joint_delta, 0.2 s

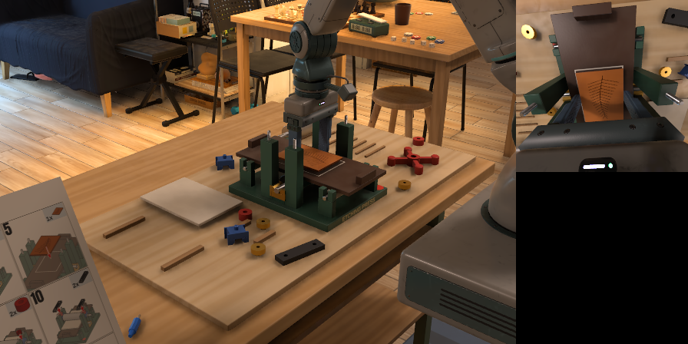R joints -21 30 -25 118 22 36 -20, 502 0 104, 1 0 -100, -1 100 0, 80. Torso joints 543. Base. Camera -224 935 615, 62 -66 -42, -74 -67 -2

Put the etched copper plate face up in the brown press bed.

R498502498498499502504490 B500500500
